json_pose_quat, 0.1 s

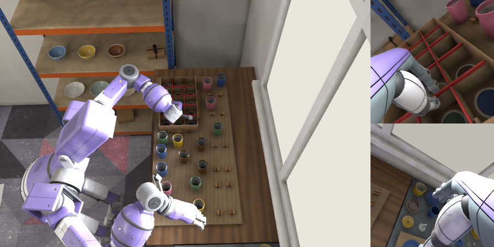R 555 -174 358, 0 0 -100, 100 0 0, 96, tips 15 -12 123, 21 106 124, 4 106 125, -13 107 122. L 412 470 59, -2 9 -100, 11 -99 -9, 0, tips 14 -39 124, 23 -52 125, 5 -52 125, -10 -43 56. Base. Camera 632 -547 1506, -10 55 -83, 99 15 -2
{"right": {"position": [0.555, -0.174, 0.358], "rotation": [0.000, -0.707, -0.707, -0.001], "gripper": 0.096, "thumb": [0.015, -0.012, 0.123], "index": [0.021, 0.106, 0.124], "middle": [0.004, 0.106, 0.125], "ring": [-0.013, 0.107, 0.122]}, "left": {"position": [0.412, 0.470, 0.059], "rotation": [0.047, -0.997, -0.056, 0.008], "gripper": 0.000, "thumb": [0.014, -0.039, 0.124], "index": [0.023, -0.052, 0.125], "middle": [0.005, -0.052, 0.125], "ring": [-0.010, -0.043, 0.056]}, "base": [0.000, 0.000, 0.000]}

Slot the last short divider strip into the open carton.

{"right": {"position": [0.555, -0.174, 0.357]}, "left": {"position": [0.412, 0.470, 0.058], "thumb": [0.014, -0.041, 0.123], "middle": [0.005, -0.051, 0.125]}}
